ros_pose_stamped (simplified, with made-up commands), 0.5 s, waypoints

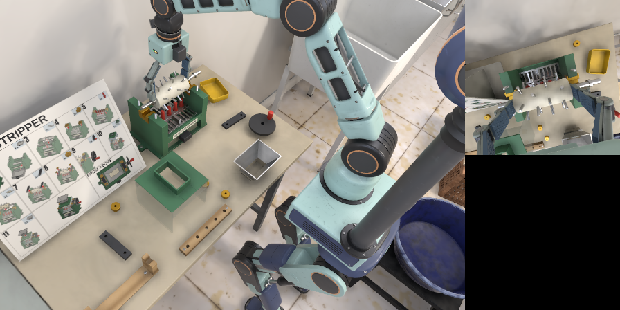R 598 110 956, 0 1 -100, 0 -100 -1, 123. Base. Camera -7 683 1749, 31 -52 -80, -75 -64 13
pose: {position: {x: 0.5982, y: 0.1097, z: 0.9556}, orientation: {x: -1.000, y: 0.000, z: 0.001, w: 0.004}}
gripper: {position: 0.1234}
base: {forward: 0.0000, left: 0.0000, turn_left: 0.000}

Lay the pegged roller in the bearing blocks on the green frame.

pose: {position: {x: 0.5977, y: 0.1097, z: 0.9524}, orientation: {x: -1.000, y: 0.000, z: 0.001, w: 0.004}}
gripper: {position: 0.1136}
base: {forward: 0.0001, left: 0.0000, turn_left: 0.000}
